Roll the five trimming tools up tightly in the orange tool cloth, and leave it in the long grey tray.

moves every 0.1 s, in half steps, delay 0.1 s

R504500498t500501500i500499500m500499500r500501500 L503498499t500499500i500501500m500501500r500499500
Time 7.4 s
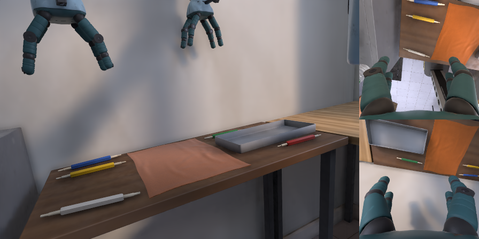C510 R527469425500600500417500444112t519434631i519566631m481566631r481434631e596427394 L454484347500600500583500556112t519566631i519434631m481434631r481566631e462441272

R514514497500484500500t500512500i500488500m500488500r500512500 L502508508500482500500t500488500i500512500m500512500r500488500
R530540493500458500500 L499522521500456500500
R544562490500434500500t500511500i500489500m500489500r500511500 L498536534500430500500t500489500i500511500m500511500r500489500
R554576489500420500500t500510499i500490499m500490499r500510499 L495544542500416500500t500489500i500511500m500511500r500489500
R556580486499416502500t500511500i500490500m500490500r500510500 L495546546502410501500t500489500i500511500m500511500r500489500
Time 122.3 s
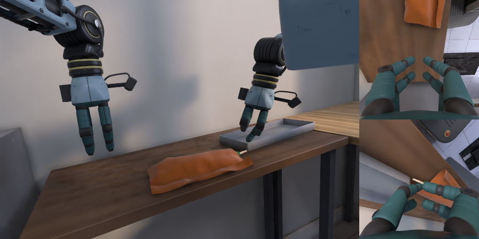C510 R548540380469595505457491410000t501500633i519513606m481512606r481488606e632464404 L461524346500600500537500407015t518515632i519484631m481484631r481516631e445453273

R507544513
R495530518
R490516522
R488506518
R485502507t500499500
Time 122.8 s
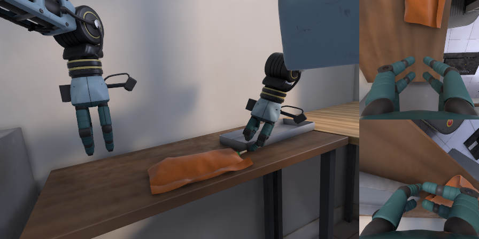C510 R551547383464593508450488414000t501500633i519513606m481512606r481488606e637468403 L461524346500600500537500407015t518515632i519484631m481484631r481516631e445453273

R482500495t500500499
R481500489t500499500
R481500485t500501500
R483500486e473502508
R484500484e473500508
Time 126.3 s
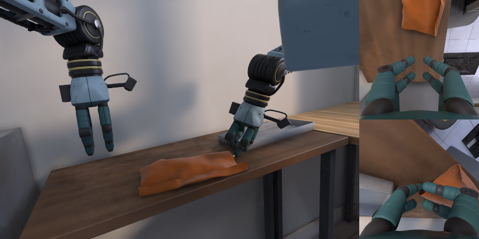C510 R538548377464593508450488414000t501500633i519513606m481512606r481488606e622471406 L461524346500600500537500407015t518515632i519484631m481484631r481516631e445453273

hold
L540512497498500499500
L581526494496500498500e500494537
L614538492494500499500e501494560
R503500499 L627542492494500499500e504496575
L630542491493500496500e508500584
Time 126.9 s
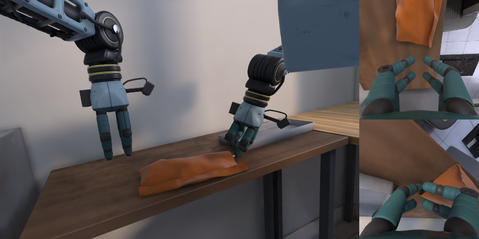C510 R538548377464593508450488414000t501500633i519513606m481512606r481488606e622471406 L470528346500600498537498407015t518515632i519484631m481484631r481516631e445453278

L631546490
L621548491496500495500
L610554492496500495500
Rt500501500 L587558495
L565562497
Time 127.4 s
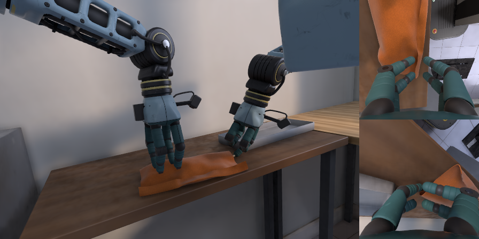C510 R538548377464593508450488414000t501500633i519513606m481512606r481488606e622471406 L496538345502600494537494407015t518515632i519484631m481484631r481516631e446454294

L541556500
L522548498
L509530500
L504516497
hold
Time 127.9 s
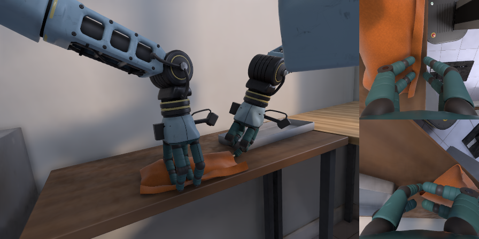C510 R538548377464593508450488414000t501501633i519513606m481512606r481488606e622471406 L502548345503600493537493407015t518515632i519484631m481484631r481516631e449459303

Rt500499500
hold
hold
hold
hold
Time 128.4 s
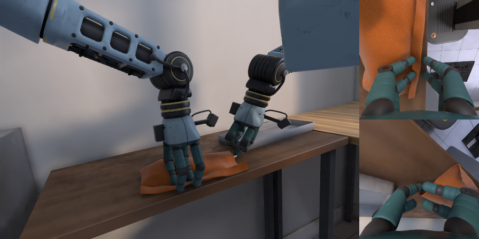C510 R538548377464593508450488414000t501500632i519513606m481512606r481488606e622471406 L502548345503600494537493407014t518515632i519485631m481484631r481516631e449460303

hold
R496500495
R489500494
R486500492
R484500491t500501500 Li500499501
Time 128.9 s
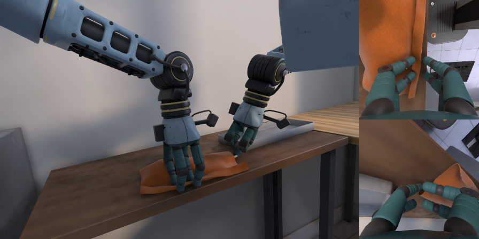C510 R537548377464593508450488414000t501500633i519513606m481512606r481488606e621472406 L502548345503600494537493407014t518515632i519485631m481484631r481516631e449460303

R483500489
R483498489
hold
Rt500499500
hold
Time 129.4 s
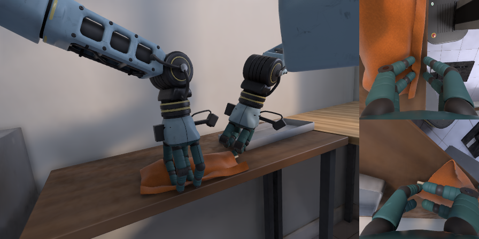C510 R534548375464593508450488414000t501501632i519513606m481512606r481488606e617473406 L502548345503600494537493407015t518515632i519484631m481484631r481516631e449460303

hold
R512496507 L499484497t500505500i500495500m500495500r500504500
R523488512 L495466497i500494500
R526466510 L481454494504500502500r500504500
R519444499501492498500 L465450492507500504500i500498500
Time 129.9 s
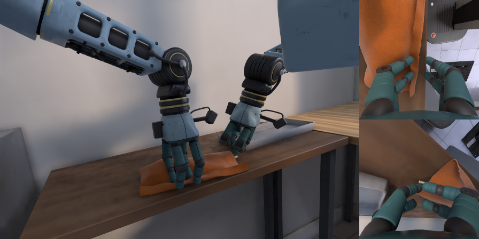C510 R536547376464593508450488414000t501500632i519513606m481512606r481488606e619472406 L502545345503600494537493407023t518520632i519480631m481481631r481519631e449459302

R503440479502472488500 L451452489509500505500
R488448459505448478500 L445456488511500506500e481474430
R475464445507430470500 L457468490
R470478438508420465500
R469486435508416465500 L490494497502500501500
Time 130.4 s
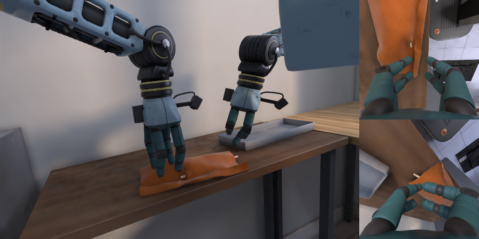C510 R535537371473596503473495404000t501500632i519513606m481512606r481488606e616466407 L493537343500600500537500407025t518520632i519479631m481480631r481520631e446454291

R469488435508416465500
R469490433508416465500e376478476
R471490436507420467500e382480470
R479494452505440475500
hold
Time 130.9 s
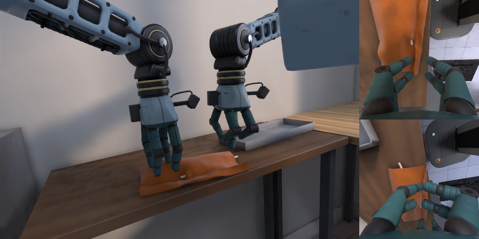C510 R530536358496600499528500404000t501500632i519513606m481512606r481488606e593461404 L492537343500600500537500407025t518520632i519479631m481480631r481520631e445454290

hold
R502498496500496500500
hold
L503498499
Rm500501500r500499500
Rt503491503i500505508m500506508r500494508
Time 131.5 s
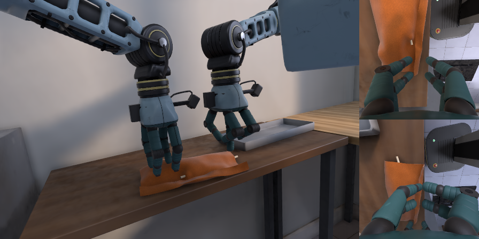C510 R529535356500600500537500407000t501500632i519513606m481512606r481488606e587460401 L492537343500600500537500407025t518520632i519479631m481480631r481520631e445454290

Rt506471506i500521522m500522522r500478522
Rt512450503i500541525m500541525r500459525
Rt513449497i500547517m500547517r500453517
Rt510465495i500535507m500535507
Rt505482495
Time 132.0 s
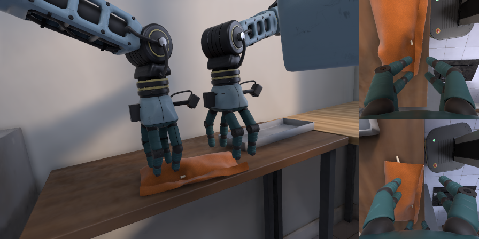C510 R529535356500600500537500407089t514449636i519553632m481553632r481447632e587460401 L492536343500600500537500407025t518520632i519479631m481480631r481520631e445454290

Rt504490496i500508499m500508499r500492499
hold
Rt502502499i500495500m500495500r500506500
R504500505t500511500i500488500m500488500r500513500
R507500508500498500500t500512500m500488500
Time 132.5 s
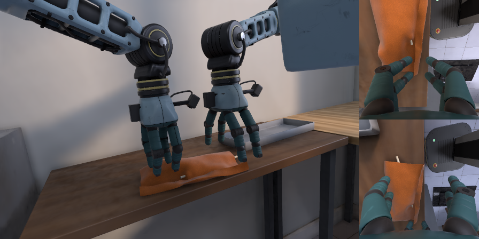C510 R529535356500600500537500407110t519437631i519563631m481563631r481437631e587460401 L492536343500600500537500407025t518520632i519479631m481480631r481520631e445454290

R509500512t500510500i500490500m500489500r500511500
R511502513t500510500i500490500m500489500r500511500
R511502513500498500500t500511500i500489500m500489500r500512500
R511502513t500510500i500490500m500489500r500511500
R510500515500498500500t500510500i500490500m500490500r500511500
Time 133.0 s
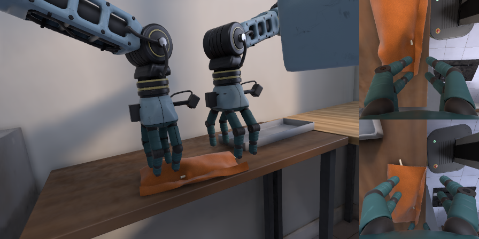C510 R530536359500600500538500408075t519456632i519546632m481546632r481455631e589460402 L492536343500600500537500407025t518520632i519479631m481480631r481520631e445454290

R510500515502498501500t500511500i500490500m500489500r500512500
R510502515t500511500i500489500m500489500r500512500
R511502513500496500500t500512500i500489500m500489500r500512500
R511502513t500513500i500488500m500488500r500512500
R511500513t500508499i500487499m500487499r500511499
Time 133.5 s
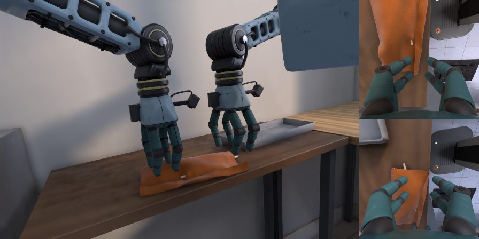C510 R532536362500600500540500408044t519472632i519532632m481531632r481471631e592460403 L492536343500600500537500407025t518520632i519479631m481480631r481520631e445454290

R511500513500498500500t500507499i500492499m500494499r500506499
R510500515i500494500m500494500r500505500
R510502515502498501500t500502499i500497499m500497499r500502499
R510502515t500504499i500493498m500492498r500507498
R510502515500498500500t500501500i500497499m500498499r500502499
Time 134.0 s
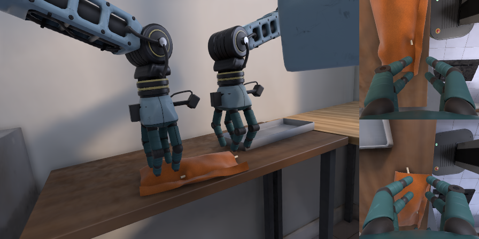C510 R534536364500600500541500409024t519481630i519521631m481520631r481480631e595460404 L492536343500600500537500407025t518520632i519479631m481480631r481520631e445454290

R510500515500498500500t500504500i500494499m500494499r500506499 L501502498
R511500513500498500500t500498501i500502501m500502501r500497501 L499518493495508497500
R511500513500496500500i500501501r500498501 L499536490489518496500
R511502513 L498548487487524495500
R510502515t500499500 L500550488487522495500
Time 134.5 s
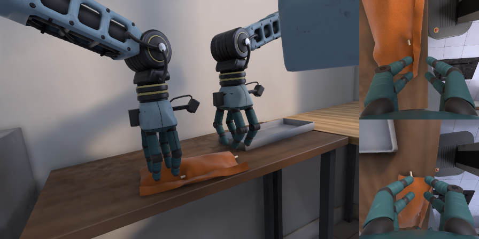C510 R535537367500600500543500410021t519481631i519518631m481518631r481482630e598460405 L492540342501600497532496405025t518520632i519479631m481480631r481520631e445455290

R510502515500498500500r500499501 L500546491491516495500
R510502515 L501538494
R511500513500498500500 L502524496
R511500513
R511500513500496500500 L501504498
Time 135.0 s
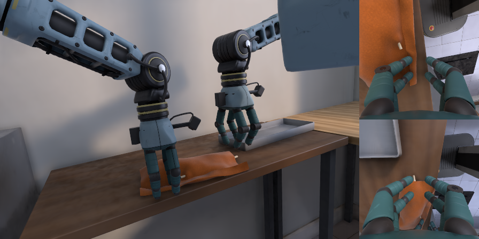C510 R537537370500600500544500410022t519481631i519519631m481519631r481481631e601460406 L492548341504600491524491403025t518520632i519479631m481480631r481520631e446458293

R510502515 Li500501500
R510502515
R510502515
R511500513502498501500
R511500513 Li500501499
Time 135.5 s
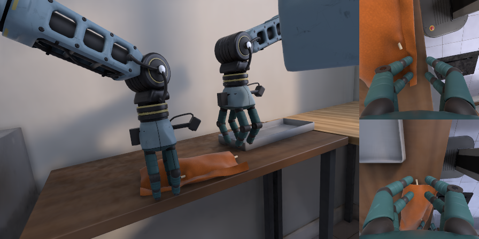C510 R539538373500600500545500411022t519481631i519519631m481519631r481481631e603460406 L492548341504600492524491403024t518520632i519480631m481480631r481520631e446459293

R511500513
R509500512500498500500
R506500510
Li500499500m500501500
R504500502
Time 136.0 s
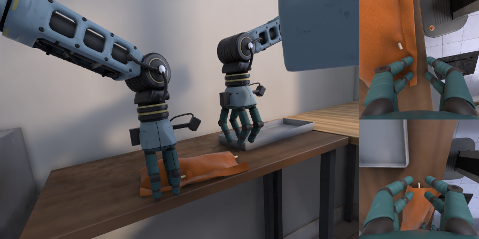C510 R540538376500600500547500412022t519481631i519519631m481519631r481481631e606459407 L492548341503600492524491403023t518520632i519481630m481480631r481520631e446459293

hold
hold
hold
R501518498
R501536498 Lm500500501
R501548498
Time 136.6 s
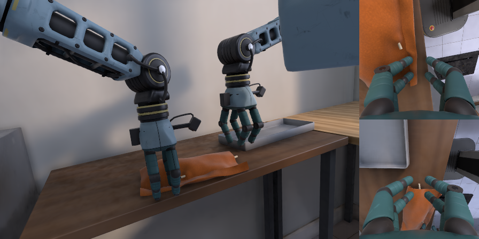C510 R540538376500600500547500412022t519481631i519519631m481519631r481481631e607460407 L492548341503600492524491403024t518520632i519480631m481480631r481520631e446459293

R503548499 Lm500499501
R503542499 Lm500499500
R503536499
hold
R501512498t500505500i500496500m500496500r500506500
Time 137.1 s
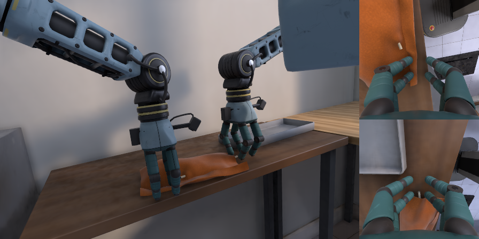C510 R541548376500600500547500412022t519481631i519519631m481519631r481481631e605464406 L492548341503600492524491403024t518520632i519480631m481480631r481520631e446459293

hold
Ri500496500m500496500
Rt500505500i500496500m500496500r500506500 Lm500498501
Rt500505500i500496500m500496500r500506499
Rt500505500i500496500m500496500
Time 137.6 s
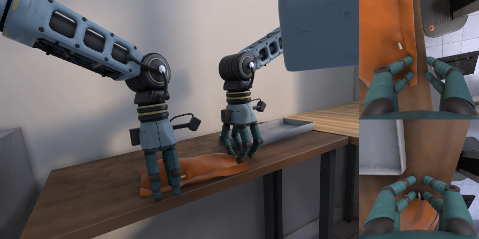C510 R540548376499600500547500412011t519487631i519514631m481514631r481486631e605465406 L492548341503600492524491403024t518520632i519480631m481480631r481520631e446459293

Rt500505500i500496500m500496500r500506500
Rt500505500i500496500m500496500
Rt500505500i500496500m500496500r500504500
Rt500505500i500496500m500501500r500500499
Rt500505500i500495500m500501500r500500499
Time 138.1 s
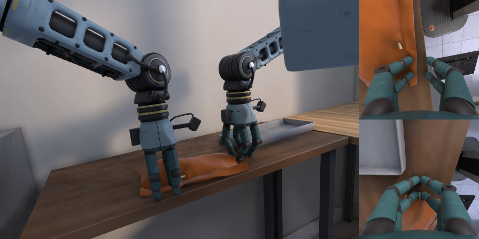C510 R540548376500600500547500412000t519494631i519509631m481510631r481491631e605465406 L492548341503600492524491403024t518520632i519480631m481480631r481520631e446459293

Rt500505500i500495500 Lm500498500
R503502499i500494500
R506502501i500493499r500499500
R511500504i500492499
R519502508t500507497i500491496m500493498r500505499
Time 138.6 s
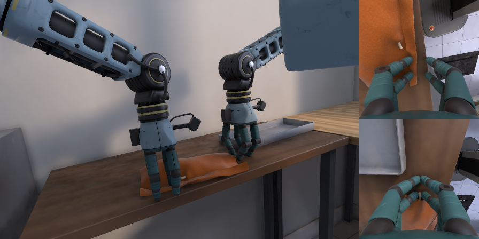C510 R541548376500600500547500412000t519496633i519508633m481511631r481490631e605465406 L492548341503600492524491403024t518520632i519480631m481480631r481520631e446459293

R525502509t500512494i500485492m500487494r500512495e520494502
R526502510500502500500t500515492i500480489m500483492r500516493e521490503
R527500508 Lm500498501
R525500509
R525500509500502500500r500514493
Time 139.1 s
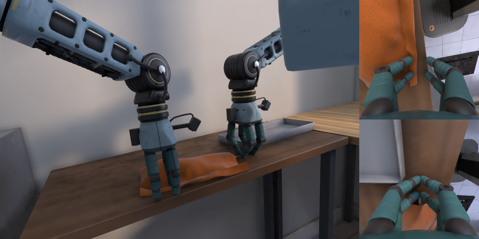C510 R545548378500600500546500411000t519497632i519507632m481508630r481493630e608464407 L492548341503600492524491403024t518520632i519480631m481480631r481520631e446459293

hold
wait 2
R503500499
hold
Rt500508496i500490495m500494498r500505498
Rt500505497i500493496m500497499r500503499
